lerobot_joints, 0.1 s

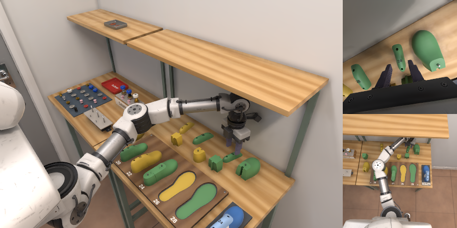R joints -24 99 87 69 -97 -96 -30, 857 -111 56, 0 0 -100, -25 -97 0, 43. Torso joints 520. Base. Camera 228 -512 765, 51 63 -59, 75 -66 -6
{"j1.pos": -24.5, "j2.pos": 98.6, "j3.pos": 86.6, "j4.pos": 68.6, "j5.pos": -96.7, "j6.pos": -96.4, "j7.pos": -30.5, "grip.pos": 39, "t1.pos": 520.0, "forward.pos": 0.0, "left.pos": 0.0, "turn_left.pos": 0.0}

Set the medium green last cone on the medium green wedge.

{"j1.pos": -24.1, "j2.pos": 98.2, "j3.pos": 87.1, "j4.pos": 68.0, "j5.pos": -96.3, "j6.pos": -95.7, "j7.pos": -29.8, "grip.pos": 39, "t1.pos": 520.8, "forward.pos": 0.0, "left.pos": 0.0, "turn_left.pos": 0.0}
